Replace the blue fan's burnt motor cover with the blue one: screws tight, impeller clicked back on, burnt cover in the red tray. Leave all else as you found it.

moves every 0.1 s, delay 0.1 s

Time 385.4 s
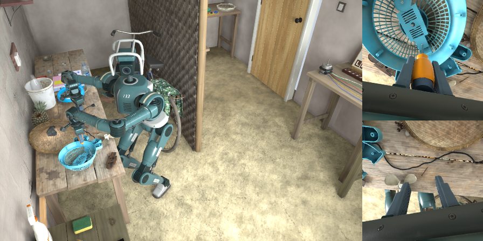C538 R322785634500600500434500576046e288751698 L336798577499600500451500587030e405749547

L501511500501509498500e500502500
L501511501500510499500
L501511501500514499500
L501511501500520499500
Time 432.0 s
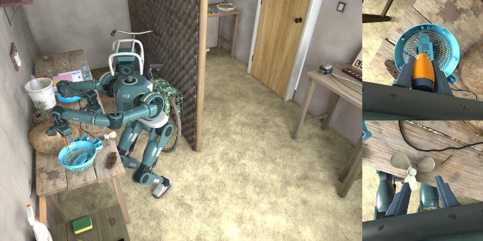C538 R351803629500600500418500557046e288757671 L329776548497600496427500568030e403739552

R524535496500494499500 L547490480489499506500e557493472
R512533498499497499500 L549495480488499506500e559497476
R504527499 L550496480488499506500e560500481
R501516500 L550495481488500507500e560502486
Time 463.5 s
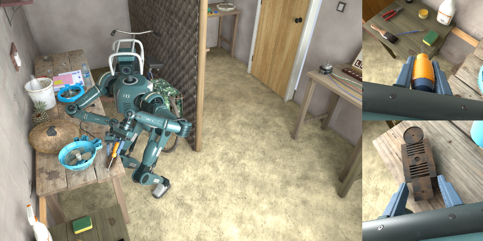C538 R378839582497572430400500504054e309782637 L405765517463570438422514562030e497750548

R500498500
hold
hold
hold
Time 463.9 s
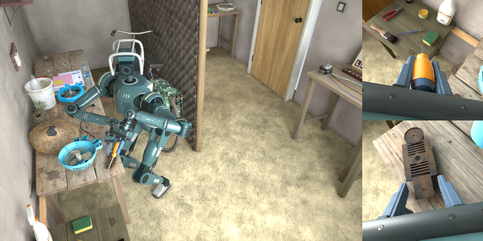C538 R378838582497572430400500504054e309782637 L405765517463570438422514562030e497750548

hold
R500500500500500500496
hold
R500500500500500500496
hold
R500500500500500500496
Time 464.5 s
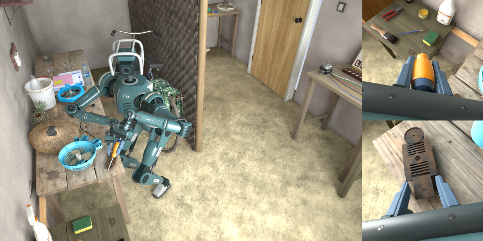C538 R378838582497572430400500504046e309782637 L405765517463570438422514562030e497750548

hold
R500500500500500500496
hold
R500500500500500500496
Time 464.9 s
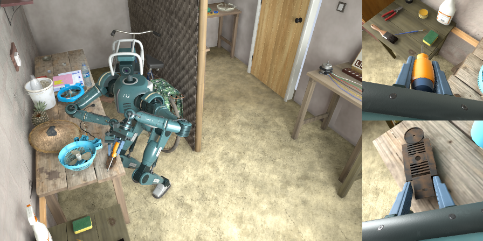C538 R378838582497572430400500504038e309782637 L405765517463570438422514562030e497750548

hold
R500500500500500500496
hold
R500500500500500500496
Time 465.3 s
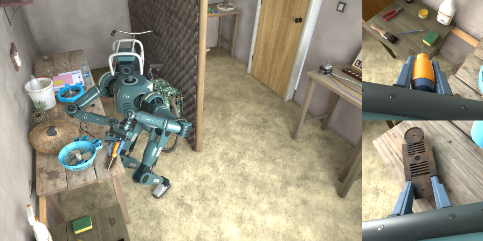C538 R378838582497572431400500504033e309782637 L405765517463570438422514562030e497750548

hold
R500500500500500500496
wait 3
R500499500 L500499500
R500497500 L500497500
R500496500e500496500 L500496500e500496500
R500496500e500496500 L500496500e500494499
R500497500e500497501 L500497500
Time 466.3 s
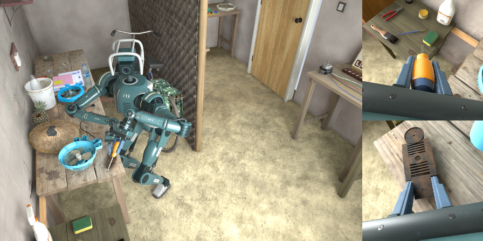C538 R378837582497572431400500504033e308781637 L405764517463570438422514562030e497750547

Re500498500
R500499500 L500499500
hold
hold
